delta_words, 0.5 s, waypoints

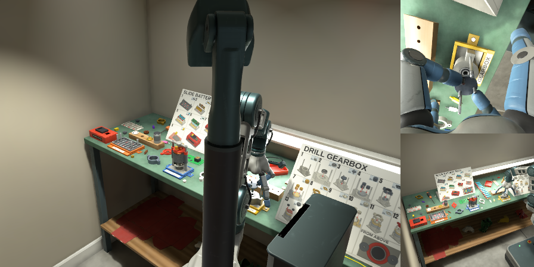R 219 720 1069, -1 100 0, -93 0 -36, 29, tips 0 -23 127, 103 0 153, 0 24 127, -103 0 153. Base. Camera 791, 1 41 91, 100 -1 0

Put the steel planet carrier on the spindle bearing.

R right 3 down 22 away 1 cw 1 close 15t500501499i501500500m500498498r500500500 B500500500
